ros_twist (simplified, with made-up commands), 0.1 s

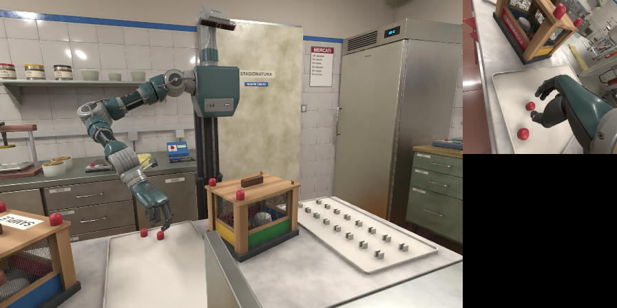R 436 -284 53, 0 0 -100, 71 71 0, 32, tips 15 24 124, 24 70 126, 7 71 126, -10 40 66, -22 39 60. Base. Camera 1166 -285 406, -93 31 -19, 32 95 -2

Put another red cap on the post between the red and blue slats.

twist: {linear: {x: 0.006, y: 0.006, z: -0.047}, angular: {x: 0.00, y: 0.00, z: 0.00}}
gripper: {position: 0.032}
thumb: {thumb_x: 0.000, thumb_y: 0.000, thumb_z: 0.000}
index: {index_x: 0.000, index_y: 0.000, index_z: 0.000}
middle: {middle_x: 0.000, middle_y: 0.000, middle_z: 0.000}
ring: {ring_x: 0.000, ring_y: 0.000, ring_z: 0.000}
little: {little_x: 0.000, little_y: 0.000, little_z: 0.000}
cmd_vel: {linear: {x: 0.000, y: 0.000}, angular: {z: 0.00}}
